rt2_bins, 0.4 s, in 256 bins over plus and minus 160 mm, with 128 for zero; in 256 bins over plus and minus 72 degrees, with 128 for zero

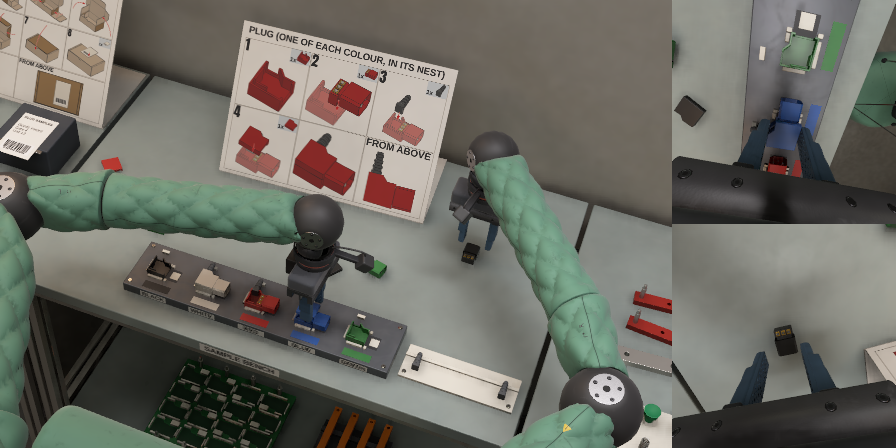R 973 -215 48, 0 0 -100, 2 100 0, 40. L 696 1 63, 0 0 -100, -100 5 0, 35. Base. Camera -426 -402 1532, 65 21 -73, 36 -93 5

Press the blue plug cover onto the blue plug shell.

0 128 130 128 128 128 128 161 128 130 128 128 128 128 202 128 128 128
